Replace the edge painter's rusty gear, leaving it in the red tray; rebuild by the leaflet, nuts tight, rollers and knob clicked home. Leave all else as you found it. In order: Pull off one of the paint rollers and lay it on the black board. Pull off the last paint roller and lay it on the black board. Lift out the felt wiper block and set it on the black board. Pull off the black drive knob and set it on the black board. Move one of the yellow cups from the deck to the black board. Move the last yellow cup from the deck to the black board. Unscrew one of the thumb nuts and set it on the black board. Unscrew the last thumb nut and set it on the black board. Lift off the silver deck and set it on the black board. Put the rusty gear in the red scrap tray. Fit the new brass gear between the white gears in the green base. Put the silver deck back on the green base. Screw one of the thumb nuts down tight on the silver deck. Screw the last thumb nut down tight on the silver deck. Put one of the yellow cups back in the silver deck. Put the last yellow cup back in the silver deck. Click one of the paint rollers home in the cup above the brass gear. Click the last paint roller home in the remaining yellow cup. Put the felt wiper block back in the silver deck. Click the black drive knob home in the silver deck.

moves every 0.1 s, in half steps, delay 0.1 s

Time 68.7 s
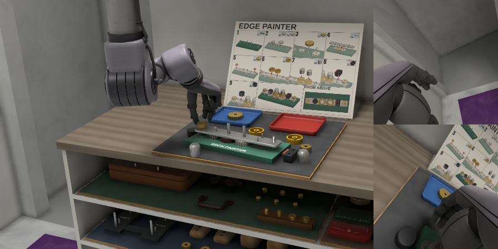C521 R504629609500600501558500581033t520523624i523572625m505572625r489540566l473538559e468571511 L322589672500600500489500401096t515512623i526395624m505394625r484394622l460398603e328556569

R528502466t496493501i500501500
R540502479t495497501
R540500507t496500500
R529500531t497503500
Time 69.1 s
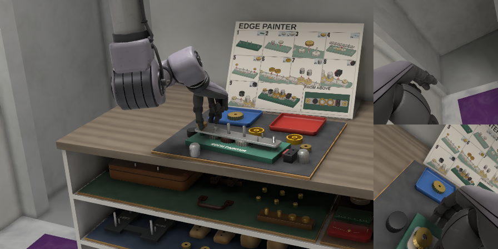C521 R509629604500600500558500581041t516516625i523573625m505572625r489540566l473538559e473571507 L323589672500600500489500401096t515512623i526395624m505394625r484394622l460398603e328556569

R509500542t499504500
R488500542t501506500
R465500529t504507499
R453500512t507505500
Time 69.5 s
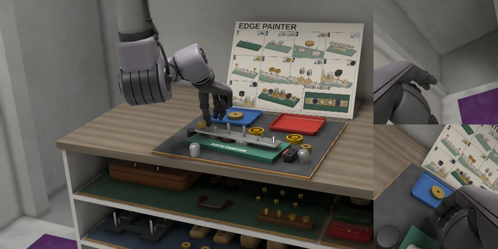C521 R510629613500600500558500582033t511524624i523573625m505572625r489540566l473538559e474571515 L323589672500600500489500401096t515512623i526395624m505394625r484394622l460398603e328556569

R454502486t507500500
R470504467t504496501
R492502460t501495501
R510504459t498493501
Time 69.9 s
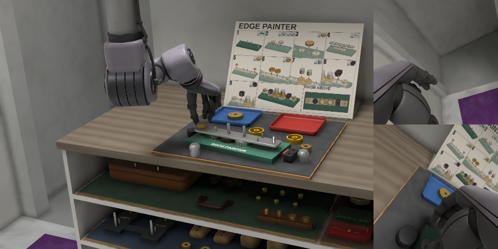C521 R504629609500600501558500581031t520526624i523573625m505572625r489540566l473538559e468571511 L322589672500600500489500401096t515512623i526395624m505394625r484394622l460398603e328556569

R528504466t496493501
R542502480t494496500
R545498507t494500500
R533498530t496503499
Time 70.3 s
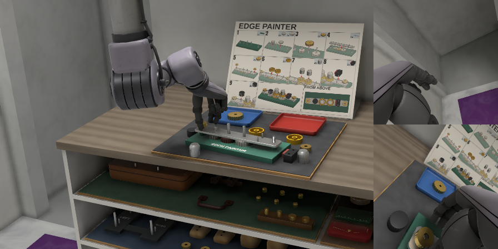C521 R510630605500600500558500581040t515517625i523573625m505572625r489540566l473538559e474571507 L323589672500600500489500401096t515512623i526395624m505394625r484394622l460398603e328556569

R507500543
R486500542t500504500
R466500527
R454502508t505502500
